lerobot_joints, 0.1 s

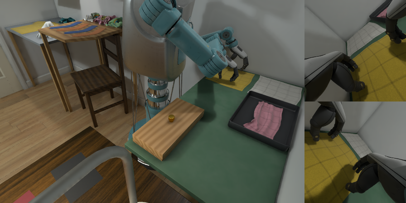R joints 58 -4 -93 93 13 -100 98, 384 97 35, 0 -1 -100, 100 -7 0, 45, tips 15 17 125, 21 77 125, 4 77 125. L joints 4 15 -1 120 16 -78 1, 440 252 34, 0 0 -100, -99 14 0, 46, tips 15 -16 124, 21 -77 125, 4 -77 125. Torso joints 291. Base. Camera 308 -907 552, -28 75 -60, 94 35 -1
{"right_j1.pos": 57.6, "right_j2.pos": -4.5, "right_j3.pos": -93.1, "right_j4.pos": 93.5, "right_j5.pos": 13.3, "right_j6.pos": -99.9, "right_j7.pos": 98.0, "right_grip.pos": 47, "right_thumb_x.pos": 14.8, "right_thumb_y.pos": 16.7, "right_thumb_z.pos": 124.6, "right_index_x.pos": 21.5, "right_index_y.pos": 77.2, "right_index_z.pos": 125.2, "right_middle_x.pos": 3.6, "right_middle_y.pos": 77.0, "right_middle_z.pos": 125.1, "left_j1.pos": 3.6, "left_j2.pos": 14.5, "left_j3.pos": -0.8, "left_j4.pos": 120.5, "left_j5.pos": 15.8, "left_j6.pos": -77.7, "left_j7.pos": 0.6, "left_grip.pos": 48, "left_thumb_x.pos": 14.8, "left_thumb_y.pos": -16.1, "left_thumb_z.pos": 124.2, "left_index_x.pos": 21.1, "left_index_y.pos": -77.4, "left_index_z.pos": 125.4, "left_middle_x.pos": 3.8, "left_middle_y.pos": -77.2, "left_middle_z.pos": 125.2, "t1.pos": 291.3, "forward.pos": 0.0, "left.pos": 0.0, "turn_left.pos": 0.0}

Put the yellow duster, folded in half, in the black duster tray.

{"right_j1.pos": 56.6, "right_j2.pos": -4.5, "right_j3.pos": -93.7, "right_j4.pos": 92.0, "right_j5.pos": 12.3, "right_j6.pos": -98.3, "right_j7.pos": 98.3, "right_grip.pos": 47, "right_thumb_x.pos": 14.9, "right_thumb_y.pos": 16.5, "right_thumb_z.pos": 124.6, "right_index_x.pos": 21.4, "right_index_y.pos": 77.2, "right_index_z.pos": 125.1, "right_middle_x.pos": 3.6, "right_middle_y.pos": 77.1, "right_middle_z.pos": 125.1, "left_j1.pos": 2.9, "left_j2.pos": 14.3, "left_j3.pos": -0.9, "left_j4.pos": 119.0, "left_j5.pos": 15.5, "left_j6.pos": -75.4, "left_j7.pos": 0.1, "left_grip.pos": 48, "left_thumb_x.pos": 14.8, "left_thumb_y.pos": -16.4, "left_thumb_z.pos": 124.2, "left_index_x.pos": 21.1, "left_index_y.pos": -76.9, "left_index_z.pos": 125.4, "left_middle_x.pos": 3.8, "left_middle_y.pos": -76.8, "left_middle_z.pos": 125.2, "t1.pos": 291.3, "forward.pos": 0.0, "left.pos": 0.0, "turn_left.pos": 0.0}
